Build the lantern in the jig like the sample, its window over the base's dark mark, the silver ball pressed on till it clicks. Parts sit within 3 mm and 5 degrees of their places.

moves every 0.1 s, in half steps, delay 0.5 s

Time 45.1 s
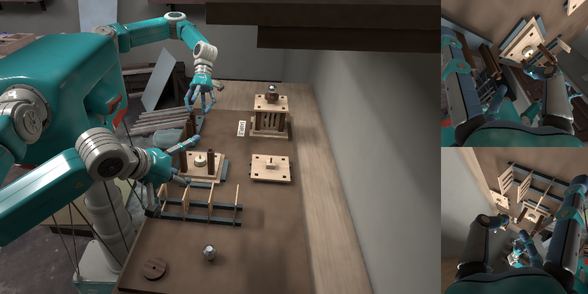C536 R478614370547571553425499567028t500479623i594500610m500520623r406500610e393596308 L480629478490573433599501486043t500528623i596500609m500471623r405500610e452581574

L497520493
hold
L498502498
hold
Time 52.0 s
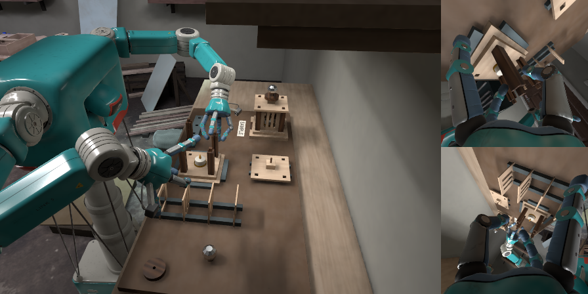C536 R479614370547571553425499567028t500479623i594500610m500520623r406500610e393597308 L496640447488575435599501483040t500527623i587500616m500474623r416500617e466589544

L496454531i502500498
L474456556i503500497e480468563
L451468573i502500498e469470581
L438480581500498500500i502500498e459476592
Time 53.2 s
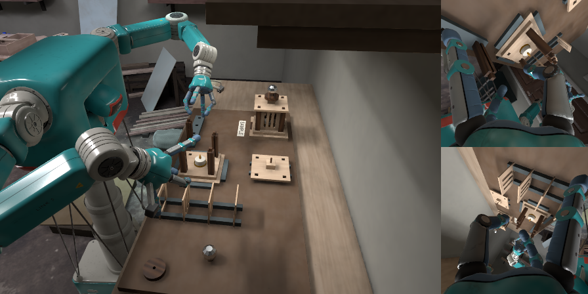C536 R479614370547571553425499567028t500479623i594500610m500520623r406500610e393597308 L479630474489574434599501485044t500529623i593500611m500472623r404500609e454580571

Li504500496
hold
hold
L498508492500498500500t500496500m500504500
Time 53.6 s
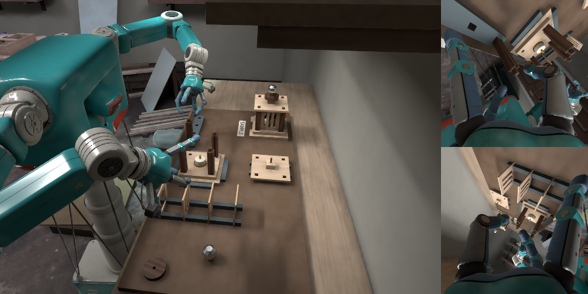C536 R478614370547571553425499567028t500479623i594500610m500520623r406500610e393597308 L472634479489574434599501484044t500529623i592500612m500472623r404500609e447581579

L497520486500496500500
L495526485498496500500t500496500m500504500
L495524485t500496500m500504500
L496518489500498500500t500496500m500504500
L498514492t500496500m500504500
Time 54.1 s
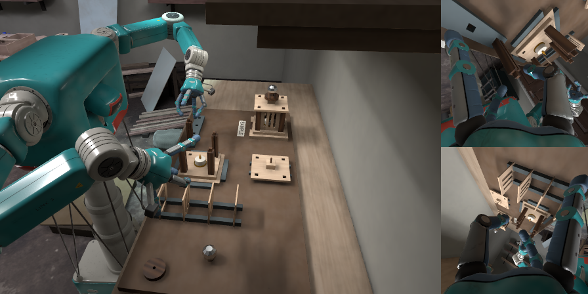C536 R478614370547571553425499567028t500479623i594500610m500520623r406500610e393597308 L472635478489574434599501484044t500529623i592500612m500472623r404500609e448582578

L499508494500498500500t500496500m500505500
Lt500496500m500505500
L498496500t500496500m500505500
Lt500496500m500505500
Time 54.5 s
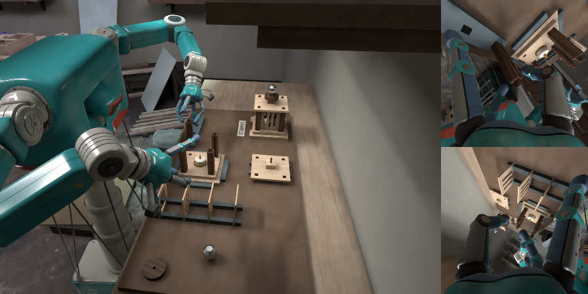C536 R478614370547571553425499567028t500479623i594500610m500520623r406500610e393597308 L471640475490573433599501487035t500524623i592500612m500476623r404500609e450585576

Lt500496500m500505500
Lt500496500m500505500
Lt500499500m500501500
Lt500496498i503500497m500508496r501500501
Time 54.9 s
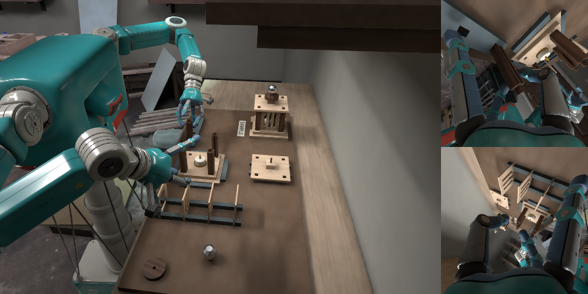C536 R479614370547571553425499567028t500479623i594500610m500520623r406500610e393597308 L471643474491573433599501488025t500519623i592500612m500481623r404500609e451586575

Lt500491494i501500499m500515491r504500503
Lt500487492i498500502m500520488r505500504
L498494500i496500503m500518490r505500504
L498472500t500488494i496500503r505500504e500478500
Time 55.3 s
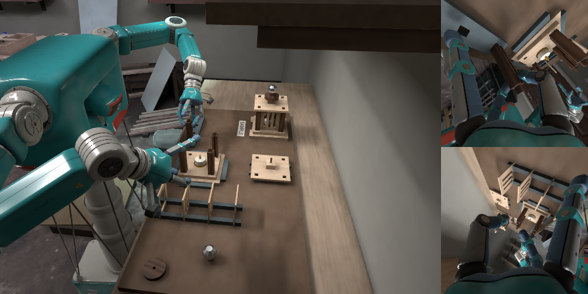C536 R479614370547571553425499567028t500479623i594500610m500520623r406500610e393597308 L471642474491573433599501488017t500515623i592500612m500485624r404500609e451586575

L500446498i496500503r505500504
L500422490502498498500i496500502r506500504
L499408482i498500502r506500504
L498404470500498500500i498500501r506500504
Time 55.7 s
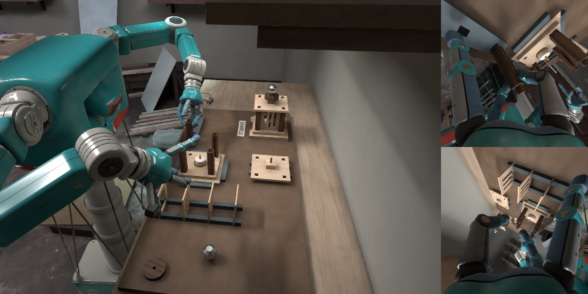C536 R479614370547571553425499567028t500479623i594500610m500520623r406500610e393597308 L471642474491574433599501488014t500514622i591500613m500487622r407500611e451586575

L500412457500496500500i496500502r506500503e516448468
L502442436i496500502r506500503
L505478420500496500500
L506526426500496500500i496500502r505500502
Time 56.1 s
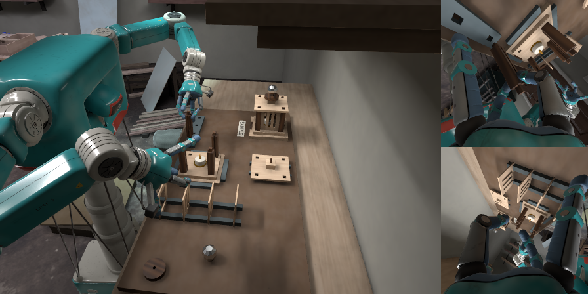C536 R479614370547571553425499567028t500479623i594500610m500520623r406500610e393597308 L471632473492574433599501489014t500514622i586500617m500487622r413500615e451580575

L505562442502496500500e534518443
L501574463e525528459
L500566480500498498500i497500501e515532475
L498552492e508524488
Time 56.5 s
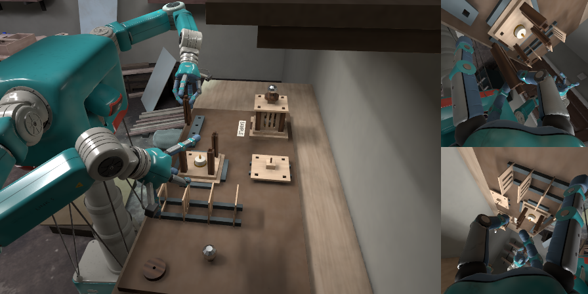C536 R478614370547571553425499567028t500479623i594500610m500520623r406500610e393597308 L472615463494574433600500491014t500514622i582500619m500487622r420500620e454570568

L498534498e504520497
L498516500e502510498
hold
hold
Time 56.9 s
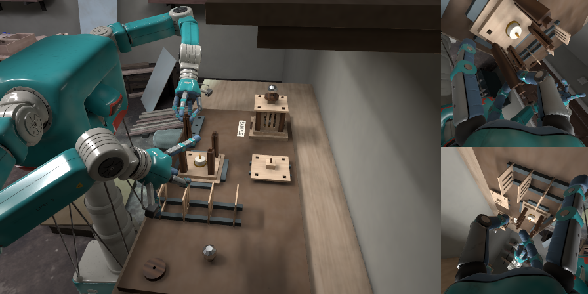C536 R479614370547571553425499567028t500479623i594500610m500520623r406500610e393597308 L473626450495575434600500493014t500514622i578500621m500487622r424500621e462573556

hold
hold
L501500504500498500500
L501504506500496500500
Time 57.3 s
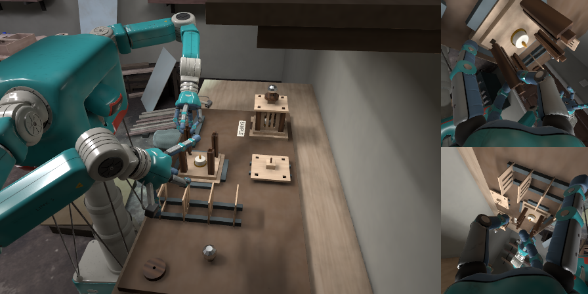C536 R479614370547571553425499567028t500479623i594500610m500520623r406500610e393597308 L473635449496575434600500494014t500514622i576500621m500487622r425500622e463577554

L501508504
L498508500
L498510498
L498510500
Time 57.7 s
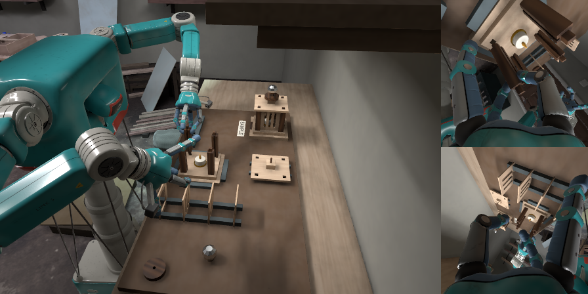C536 R479614370547571553425499567028t500479623i594500610m500520623r406500610e393597308 L473634449496575434600500494014t500514622i576500621m500487622r425500622e463577554

L498498500500500500500
hold
L500498500
hold
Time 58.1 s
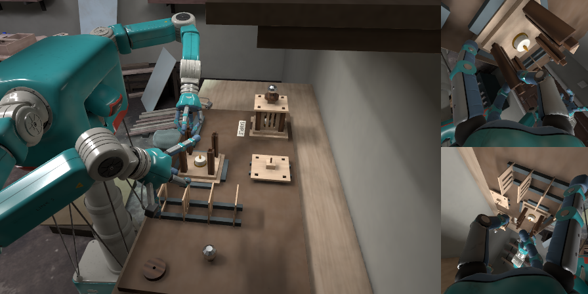C536 R479614370547571553425499567028t500479623i594500610m500520623r406500610e393597308 L473636450497575434600500495013t500514622i576500621m500487622r425500622e463578554

hold
hold
hold
L498494502500498502500
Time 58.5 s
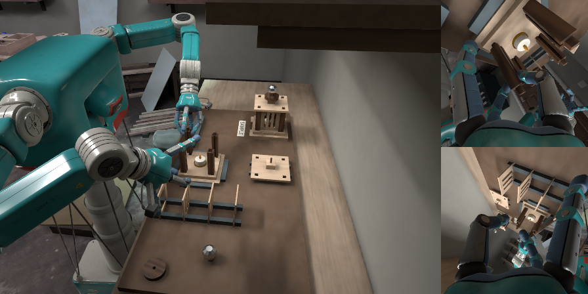C536 R479614370547571553425499567028t500479623i594500610m500520623r406500610e393597308 L473636450497574433600500495013t500514622i576500621m500487622r425500622e463578554

L498490502498498502500
hold
hold
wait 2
L497498496502502500500
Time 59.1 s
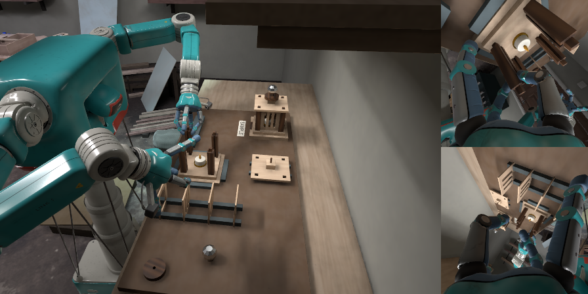C536 R479614370547571553425499567028t500479623i594500610m500520623r406500610e393597308 L473636450497575433600501496013t500514622i576500621m500487622r425500622e463578555

L497500496
L500504498
L500508500
L498510500
L498510500
L498508500
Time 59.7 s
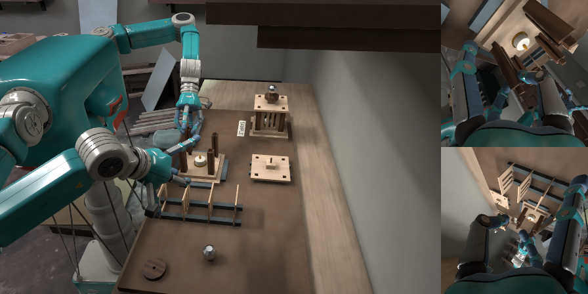C536 R479614370547571553425499567028t500479623i594500610m500520623r406500610e393597308 L473636450497574433600501496013t500514622i576500621m500487622r425500622e463578555

L498506500
hold
L500500500
hold
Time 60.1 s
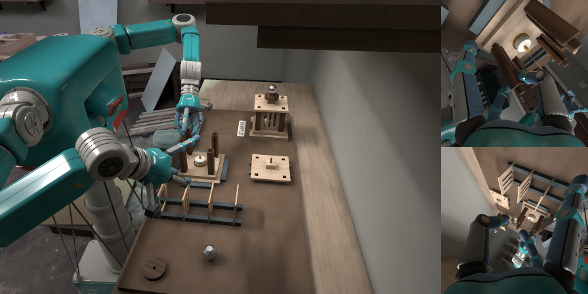C536 R479614370547571553425499567028t500479623i594500610m500520623r406500610e393597308 L473637449496575434600501495013t500514622i576500621m500487622r425500622e463579554

L498498500
R496500501500498500500 Lt500492496m500510495
R489506504500492500500 Lt500499499m500502499
R482512510498484502500 Lt500501500m500499500
